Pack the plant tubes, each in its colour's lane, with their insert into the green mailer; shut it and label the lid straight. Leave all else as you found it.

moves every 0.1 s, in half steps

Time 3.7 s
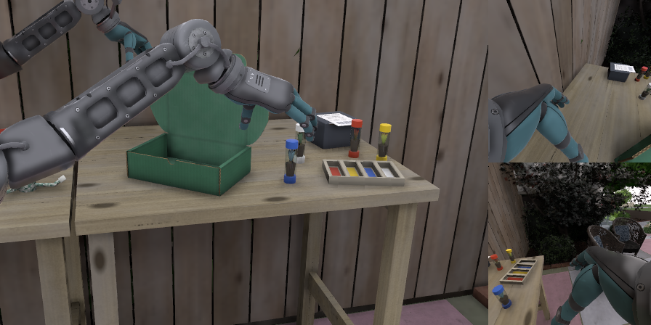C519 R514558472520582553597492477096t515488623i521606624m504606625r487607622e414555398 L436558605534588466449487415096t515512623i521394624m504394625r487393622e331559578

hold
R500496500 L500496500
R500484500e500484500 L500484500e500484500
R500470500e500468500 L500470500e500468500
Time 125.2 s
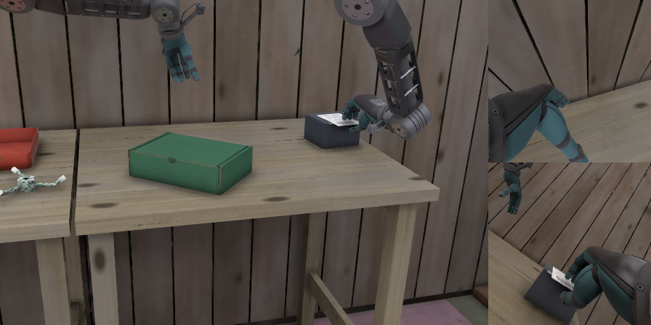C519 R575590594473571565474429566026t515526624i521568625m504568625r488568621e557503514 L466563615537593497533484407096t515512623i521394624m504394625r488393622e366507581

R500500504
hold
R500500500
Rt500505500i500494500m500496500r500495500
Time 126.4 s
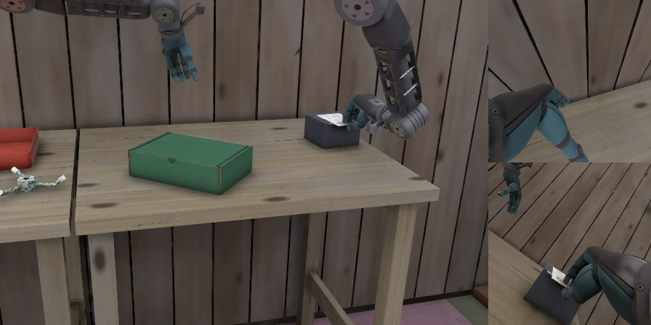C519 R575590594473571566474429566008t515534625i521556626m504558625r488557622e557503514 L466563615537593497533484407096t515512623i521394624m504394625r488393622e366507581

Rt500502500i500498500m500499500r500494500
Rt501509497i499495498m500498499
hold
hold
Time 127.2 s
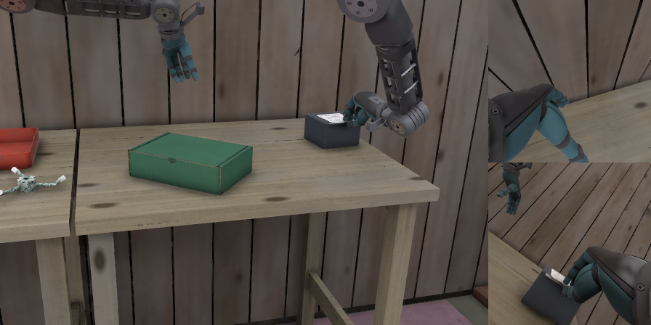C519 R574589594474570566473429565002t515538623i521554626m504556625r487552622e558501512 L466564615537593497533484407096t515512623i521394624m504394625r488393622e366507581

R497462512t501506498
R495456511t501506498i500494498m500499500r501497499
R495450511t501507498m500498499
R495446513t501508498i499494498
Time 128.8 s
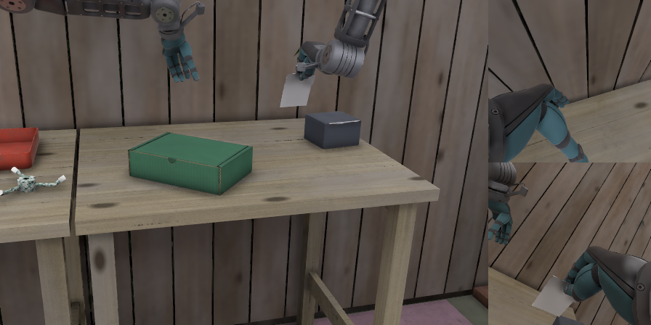C519 R539557585483574565490433573000t515541623i521551625m505554624r488549621e571453525 L466563615537593497533484407096t515512623i521394624m504394625r488393622e366507581

R395502448488532501500
R397506449488532501500
R397508449486530500500t502514495i499489495m500495497
R397508451486528498500
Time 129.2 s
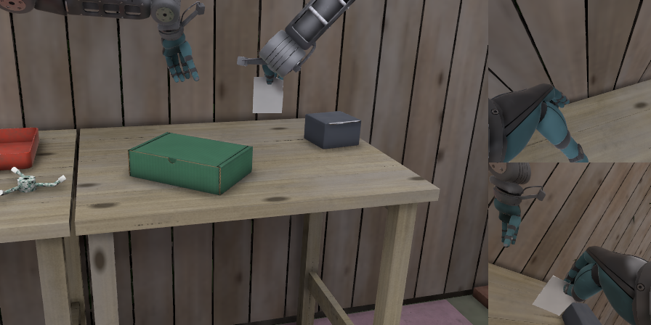C519 R518557573498579561509440579000t515541623i521551625m505554624r488549621e571466513 L466563615537593497533484407096t515512623i521394624m504394625r488393622e366507581

R397510453486526498500
R397512453488526499500
R397512453488526499500
R398510455488524499500
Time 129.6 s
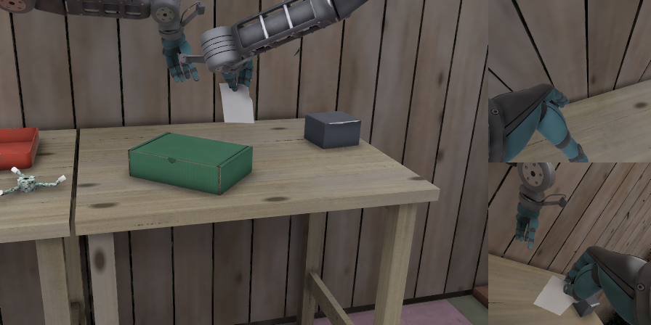C519 R494560561512585551526448581000t515541623i520551625m504553624r488549621e559492491 L466563615537593497533484407096t515512623i521394624m504394625r488393622e366507581

R406510460488522499500
R415508465490518499500
R436506475494512501500
R460504484496508502500
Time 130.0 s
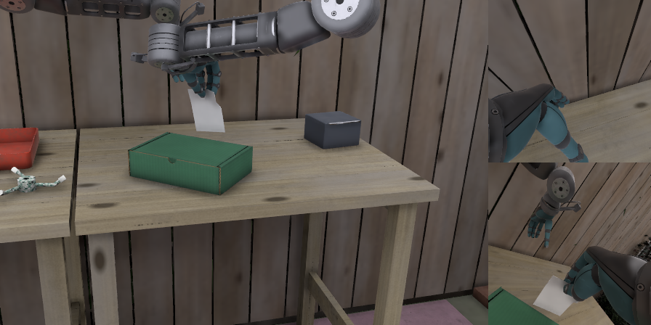C519 R478562553519588543536453581000t515541623i520551625m504553624r488549621e540509477 L466563615537593497533484407096t515512623i521394624m504394625r488393622e366507581

R483504492
hold
R500500500500500500500
hold
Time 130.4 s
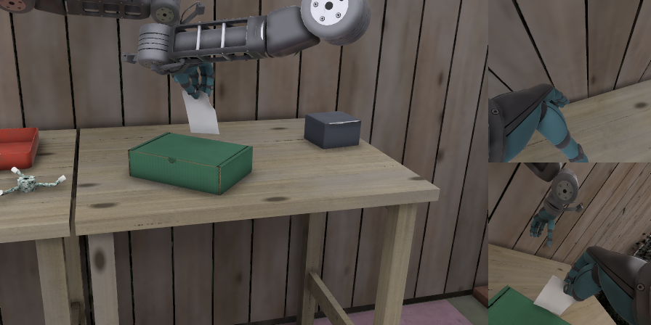C519 R474562552520589541538454580000t515541623i520551625m504553624r488549621e537510476 L466563615537593497533484407096t515512623i521394624m504394625r488393622e366507581

R500500500
R502504496502504504500
R505508492503508508500
R503512490505508511500
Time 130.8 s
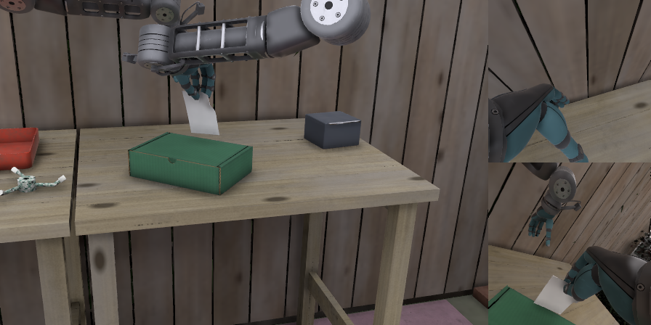C519 R474563551519589542541454579000t515541623i520551625m504553624r488549621e537510475 L466563615537593497533484407096t515512623i521394624m504394625r488393622e366507581

R503510490505508511500
R501506494503506506500
R500502498
hold
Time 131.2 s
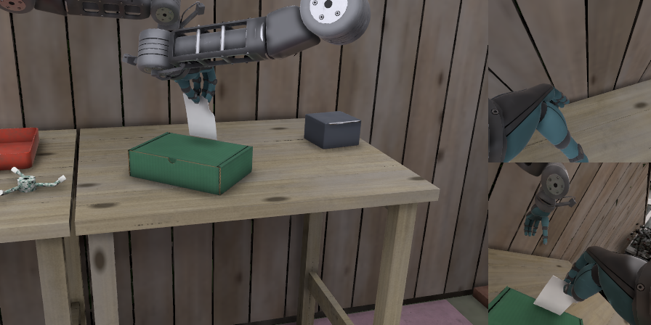C519 R475564550515589543547455576000t515541623i520551625m504553624r488549621e536510475 L466563615537593497533484407096t515512623i521394624m504394625r488393622e366507581

hold
R500504500
R500510500
R498512498
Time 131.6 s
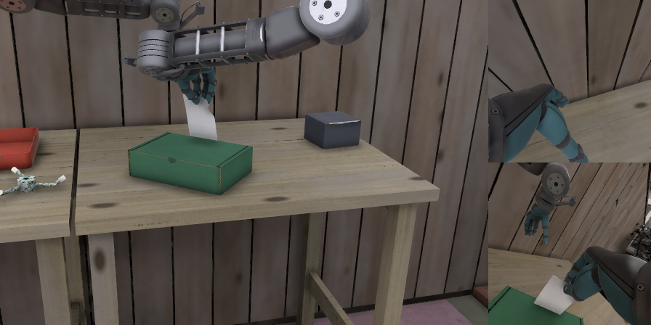C519 R475565550516589543547455576000t515541623i520551625m504553624r488549621e536510475 L466563615537593497533484407096t515512623i521394624m504394625r488393622e366507581

R497514492
R494514485
R490516481
R488518477498500502500
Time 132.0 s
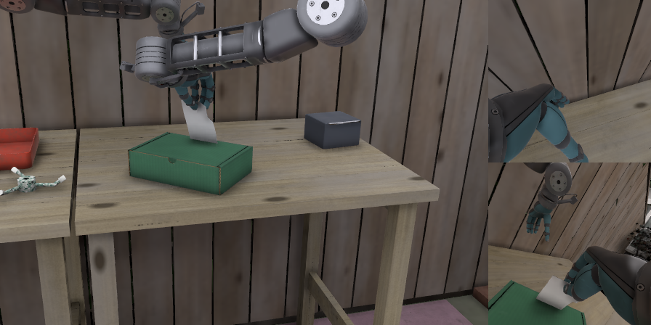C519 R474568548515589543547455576000t515541623i520551625m504553624r488549621e535510474 L466563615537593497533484407096t515512623i521394624m504394625r488393622e366507581

R487522474496500502500t503514495m500494497
R487524474496500502500
R486526476496500504500
R490526479494500503500
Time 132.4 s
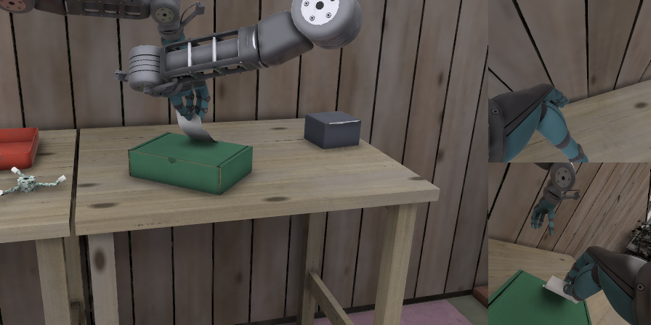C519 R471573542514590541548458577000t515541623i520551625m504553624r488549621e532511472 L466563615537593497533484407096t515512623i521394624m504394625r488393622e366507581

R492528481492500503500
R492532483492500503500
R492534485491500505500e497506506
R493534489491500505500
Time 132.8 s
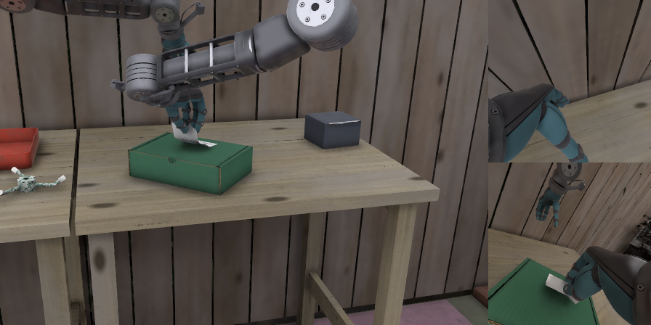C519 R469580538512593535549464579000t515541623i520551625m504553624r488549621e531512472 L466563615537593497533484407096t515512623i521394624m504394625r488393622e366507581

R497532492491498505500
R497528492494500503500
R497520494496500502500
R498512496496500502500
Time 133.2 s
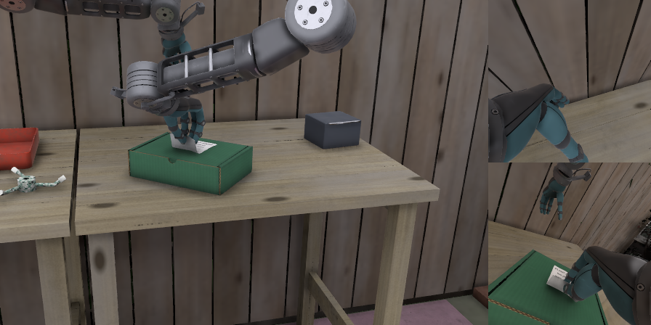C519 R468585536510594531550468581000t515542623i520552625m504553624r488549621e530513472 L466563616537593497533484407096t515512623i521394624m504394625r488393622e366507581

hold
hold
hold
R500508498494498501500t501506498i500494498m500497499
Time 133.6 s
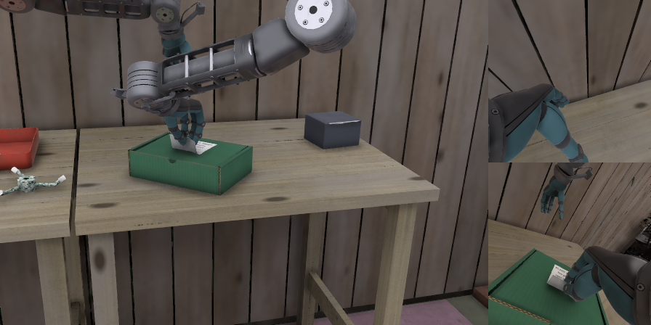C519 R468586536509595531550469581000t515542623i520552625m504553624r488549621e530513472 L466564615537593497533484407096t515512623i521394624m504394625r488393622e366507581

R500508502488496501500t501500500i500499500m500499500
R500510504484494502500t500498500i500502500m500502500r500502500
R500512504479492504500t500495501i499504500m500504500r500504500
R499510506477492504500t500487501i500512499m500511500r500511500
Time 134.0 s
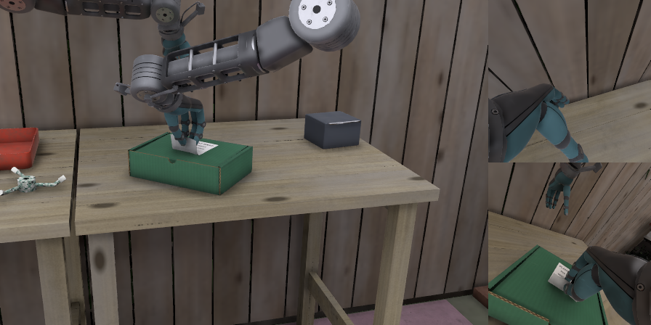C519 R468586536507598521547479586000t515543622i521555626m504555624r488551621e532512473 L466564615537593497533484407096t515512623i521394624m504394625r488393622e366507581

R501510510475492503500t500481502i500515499m500514501r500516500
R503514510475494507500t500477502i501512499m500509501r500512500
R503518508473496511500t501478502i500504500r500508501
R505520509475498511500t500484501
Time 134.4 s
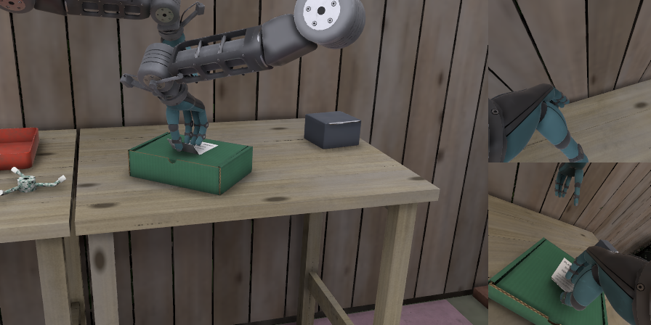C519 R468589537501600503544497590030t515523624i521569625m504567625r488565621e535512476 L466564615537593497533484407096t515512623i521394624m504394625r488393622e366507581

R501510506481500510500
R500504502t500501500i500501500r499497500
R500502500t501515499i500497499m500498499
Rt501524496i500493498m500496499
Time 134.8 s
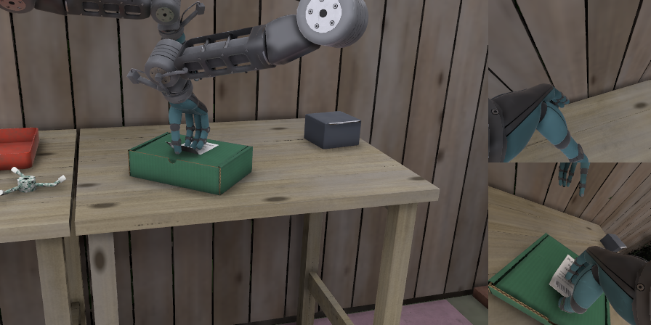C519 R468590538497600494544506590035t514517624i521567625m504567625r487566622e536512478 L466563615537593497533484407096t515512623i521394624m504394625r488393622e366507581

Rt502526495i500490498m500495499
R504502504500500500500i500494498m500497499
R503502506t502507499i500503501m500504501r500505500
R503504506t501488502i500517502m500515501r500512501
